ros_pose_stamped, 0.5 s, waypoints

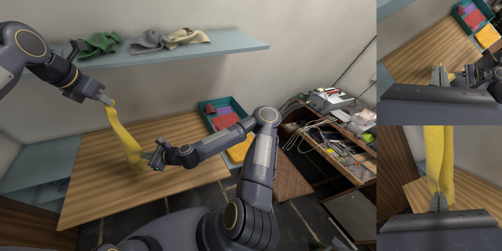R 403 75 1039, 50 76 -42, 84 -54 1, 2. L 485 136 1285, 35 -30 -89, -65 -76 0, 2. Base. Camera 50 -22 1569, 65 -19 -73, -28 -96 0
right_pose: {position: {x: 0.4034, y: 0.0748, z: 1.0387}, orientation: {x: -0.740, y: -0.406, z: -0.474, w: 0.252}}
right_gripper: {position: 0.0020}
left_pose: {position: {x: 0.4845, y: 0.1364, z: 1.2855}, orientation: {x: 0.912, y: -0.336, z: 0.222, w: 0.084}}
left_gripper: {position: 0.0024}
base: {forward: 0.0000, left: 0.0000, turn_left: 0.000}

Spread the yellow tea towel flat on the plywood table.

right_pose: {position: {x: 0.4099, y: 0.0287, z: 1.0529}, orientation: {x: -0.737, y: -0.488, z: -0.392, w: 0.254}}
right_gripper: {position: 0.0000}
left_pose: {position: {x: 0.4771, y: 0.1536, z: 1.2813}, orientation: {x: 0.871, y: -0.414, z: 0.238, w: 0.114}}
left_gripper: {position: 0.0025}
